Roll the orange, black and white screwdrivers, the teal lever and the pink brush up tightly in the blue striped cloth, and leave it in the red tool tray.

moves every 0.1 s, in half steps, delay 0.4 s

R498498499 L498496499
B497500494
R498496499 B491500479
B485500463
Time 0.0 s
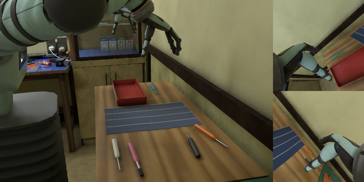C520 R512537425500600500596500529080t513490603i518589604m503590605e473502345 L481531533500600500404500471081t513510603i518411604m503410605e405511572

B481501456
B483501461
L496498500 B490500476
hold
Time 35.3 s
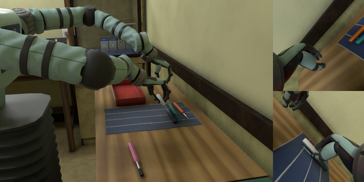C520 R517589466530595506594470518010t513527604i517549605m503549605e470538386 L523584511500600500401500485021t513477605i518444605m503445605e440512543

R499534497
R499536497
R496530498
R498514499
R498502499
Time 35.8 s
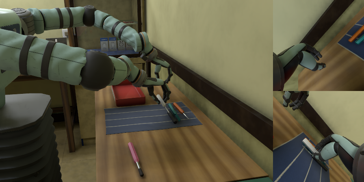C520 R517591466530595506593470518010t513527604i517549605m503549605e470539386 L523584511500600500401500485021t513477605i518444605m503445605e440512543

hold
hold
Rt501512496i500494498
Rt500504499i500498499m500499499
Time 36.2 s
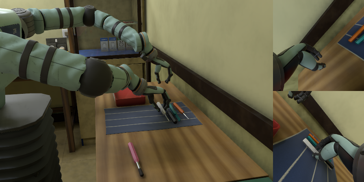C520 R517597466530595506593470518010t513527604i517549605m503549605e468543387 L523584510500600500401500485021t513477605i518444605m503445605e440512543

Rt500499500i500501500m500501500
Rt500499500i500501500
Rt500499500i500502500m500502500
Rt500498500i500502500m500503500
Rt500497500i500505500m500505500
Rt500498500
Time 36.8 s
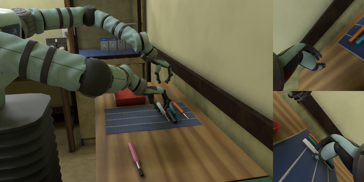C520 R517598466530595506593470518012t512526605i518550605m503550605e468543387 L523584511500600500401500485021t513477605i518444605m503445605e440512543

hold
hold
R497492496
R498474495
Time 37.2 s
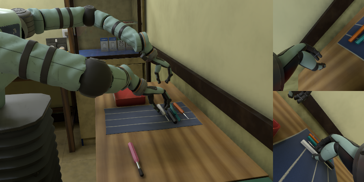C520 R517597466530595506593470518017t512524605i518553605m503553605e468543387 L523584510500600500401500485021t513477605i518444605m503445605e440512543

R499452488e509472487
R498442461499500502500e513462459
R494446431500500504500e508464430
R484466412497500510500e501470414
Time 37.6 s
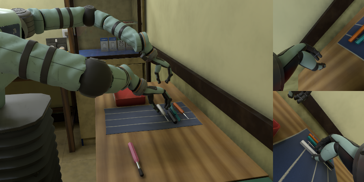C520 R517597465530595506593470518020t512523605i518556605m503556605e468543387 L523584511500600500401500485021t513477605i518444605m503445605e440512543

R473486402497498514500e492476409
R469496397496498516500e486478407
R468496399495500518500e480474410
R467498401495500518500e474472413
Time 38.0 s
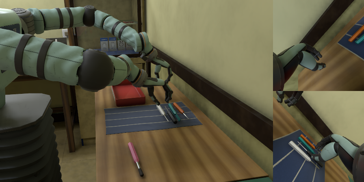C520 R517586457529596506594471518020t512523605i518556605m503556605e470536377 L523584511500600500401500485021t513477605i518444605m503445605e440512543

R468498399495498518500e466468416
R468498399497500519500e460468418
R467498401496500516500e456464425
R467502401497498514500
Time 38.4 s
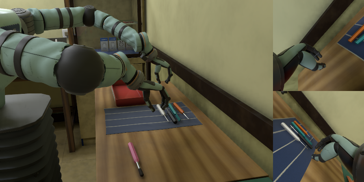C520 R510585435518598504596482520020t512523605i518556605m503556605e467530356 L523584510500600500401500485021t513477605i518444605m503445605e440512543

R470504403496500512500
R476506422498500508500
R484506446
R490504472
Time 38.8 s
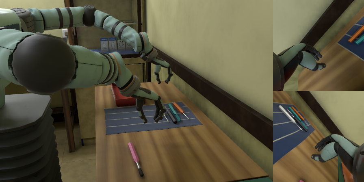C520 R503585413506600501598494521020t512523605i518556605m503556605e458523338 L523584510500600500401500485021t513477605i518444605m503445605e440512543

hold
hold
hold
hold
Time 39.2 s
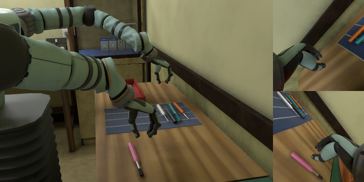C520 R498587396500600501598500522020t512523605i518556605m503556605e447518325 L523584510500600500401500485021t513477605i518444605m503445605e440512543

hold
hold
hold
hold
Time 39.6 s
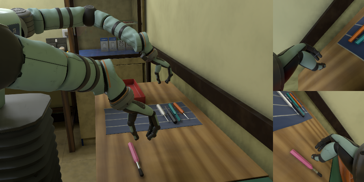C520 R498587395500600500598500522020t512523605i518556605m503556605e446518325 L523584510500600500401500485021t513477605i518444605m503445605e440512543

R483512498t500496500i500504500m500504500
R466528496
R466536496
R473540495
R486540497
R494532499
R497516501
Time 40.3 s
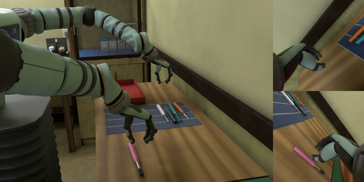C520 R494590394500600500598500522025t512520605i518559605m503558605e445519324 L523584510500600500401500485021t513477605i518444605m503445605e440512543

hold
R497502501t501500500
Rt501500500
Rt501504500i500497500m500498500
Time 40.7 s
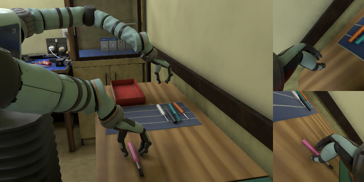C520 R491599394500600500598500522028t512519604i518560605m503560605e445525324 L523584510500600500401500485021t513477605i518444605m503445605e440512543

Rt501505500i500495500m500495500
hold
Rt501505500i500494500m500495500
Rt500504500i500494500m500495500
Rt500504500i500493499m500495500
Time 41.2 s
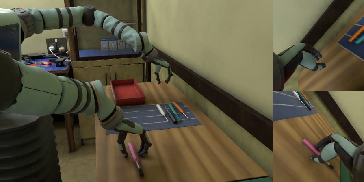C520 R491599394500600500598500522027t512519605i518559605m503559605e445525324 L523584510500600500401500485021t513477605i518444605m503445605e440512543

Rt500504500i500492499m500495500
Rt500499500i500492499m500500499
Rt500499500i500494500m500501500
Rt500503499i500498499m500498499
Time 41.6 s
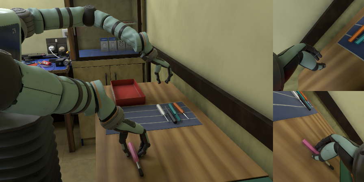C520 R491599394500600501598499522017t513525604i517557606m503552605e445525324 L523584510500600500401500485021t513477605i518444605m503445605e440512543

Rt501510497i500496498m500496499
Rt501515495i500493496m500494498
R496498500i500492497
R499478502
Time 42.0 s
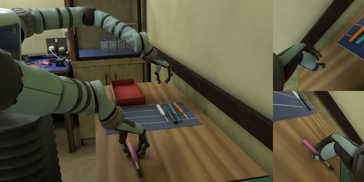C520 R491599394500600500598500522014t513525605i517551606m503552605e445525324 L523584510500600500401500485021t513477605i518444605m503445605e440512543

R502452508t501513496
R506432531499500497500
R511428556501502494500e536478530
R518452580501502489500
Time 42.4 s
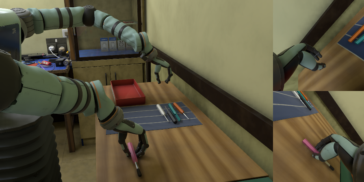C520 R491599394500600500598500522010t513527604i518550605m503550605e445525324 L523584510500600500401500485021t513477605i518444605m503445605e440512543

R524482595503500486500
R527494603504500484500
R526496604505502482500
R524498604505502482500e546540592
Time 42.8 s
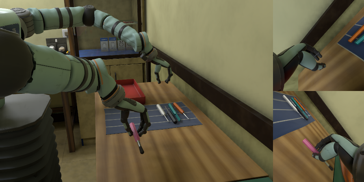C520 R493586403503600501598497521010t513527604i518550605m503550605e449520327 L523584510500600500401500485021t513477605i518444605m503445605e440512543

R522498603503500481500e539534593
R524498604503500481500e531534596
R527500603505502482500e522532598
R526506600505502487500e515528599
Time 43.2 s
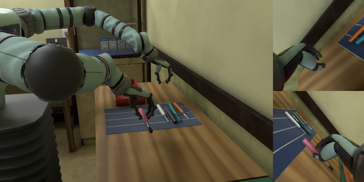C520 R500585426515599503597485520010t513527604i518550605m503550605e461528344 L523584510500600500401500485021t513477605i518444605m503445605e440512543

R523512596503500490500e507524597
R519516578e502520581
R514514555e498512558
R506508528
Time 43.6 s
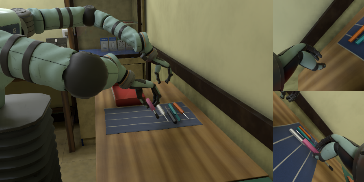C520 R507585449527596505594473518010t513527604i518550605m503550605e469535365 L523584510500600500401500485021t513477605i518444605m503445605e440512543

R501500507
hold
hold
hold
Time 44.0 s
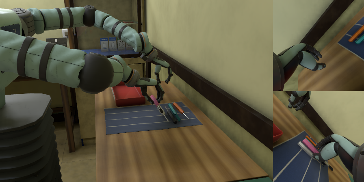C520 R511589464530595505594470518010t513527604i518550605m503550605e470539383 L523584511500600500401500485021t513477605i518444605m503445605e440512543

hold
R499496497
R498496495
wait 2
R498498499
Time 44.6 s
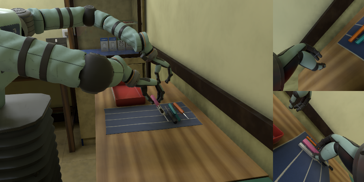C520 R511589465530595506593470518010t513527604i518550605m503550605e469540384 L523584511500600500401500485021t513477605i518444605m503445605e440512543

hold
R498506499
R498524499
R498534499
R499532497
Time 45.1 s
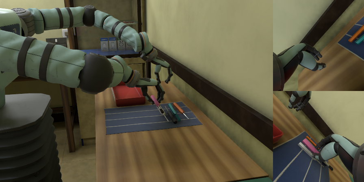C520 R511589464530595506593470518010t513527604i518550605m503550605e469540384 L523584510500600500401500485021t513477605i518444605m503445605e440512543

R496522498
R496508498
hold
hold
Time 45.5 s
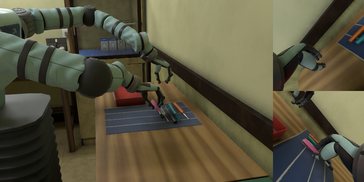C520 R511595465530595506593470518010t513527604i518550605m503550605e468542385 L523584510500600500401500485021t513477605i518444605m503445605e440512543

Rt501510497i499495498
Rt500503499i500498499m500499499
Rt500499500i500501500m500501500
Rt500499500i500501500m500502500
Rt500499500i500502500m500502500
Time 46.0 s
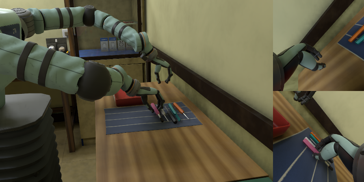C520 R511598464530595506593470518010t513527604i518550605m503550605e468544385 L523584510500600500401500485021t513477605i518444605m503445605e440512543

Rt500498500i500502500m500502500
Ri500503500m500503500
Rm500503500
R498494499 L498498495
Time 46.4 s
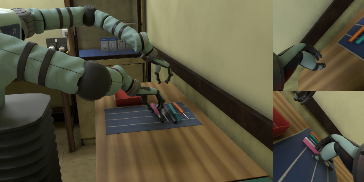C520 R511598464530595506593470518013t513525604i518551605m503551605e468544385 L523584511500600500401500485021t513477605i518444605m503445605e440512543

R497476496i500501500e505484498 L510500478
R502458488e509474487 L521500457
R520456463500500504500e511468467 L532502436
R538462441499502511500e509464453 L542506421
